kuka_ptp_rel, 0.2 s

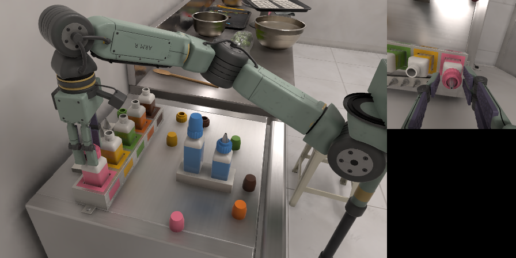R joints 19 108 -76 70 -78 109 -134, 780 178 138, 0 0 -100, -17 99 0, 44. Torso joints 573. Base. Camera 466 581 538, 19 -79 -58, -96 -26 5

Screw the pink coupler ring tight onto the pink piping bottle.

PTP_REL {A1 -0.19, A2 -0.72, A3 1.06, A4 -0.03, A5 -1.01, A6 0.71, A7 -20.25}
GRIP(29.0)
